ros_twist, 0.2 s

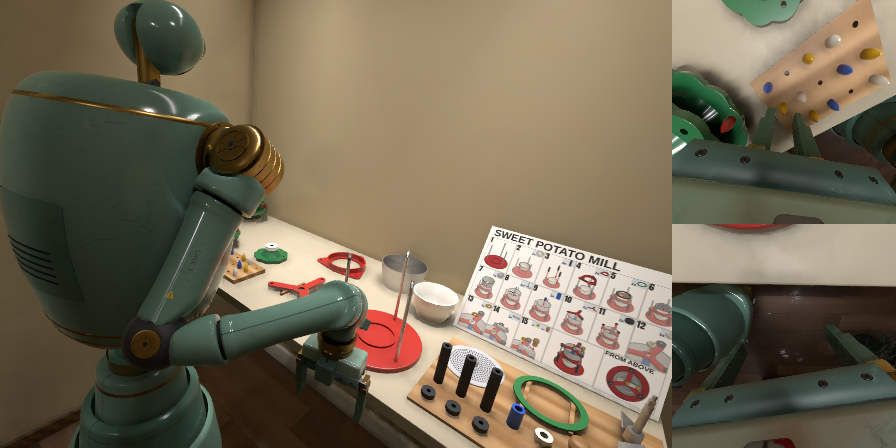R 60 -450 -1, 0 0 -100, 0 -100 0, 110. L 377 114 64, 0 -1 -100, -88 -47 0, 25. Base. Camera -387 -610 508, 87 37 -32, 42 -90 11

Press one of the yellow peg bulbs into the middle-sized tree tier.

right_twist: {linear: {x: 0.000, y: 0.000, z: 0.000}, angular: {x: 0.00, y: 0.00, z: 0.00}}
right_gripper: {position: 0.110}
left_twist: {linear: {x: 0.000, y: 0.002, z: -0.028}, angular: {x: 0.00, y: 0.00, z: 0.00}}
left_gripper: {position: 0.025}
cmd_vel: {linear: {x: 0.000, y: 0.000}, angular: {z: 0.00}}
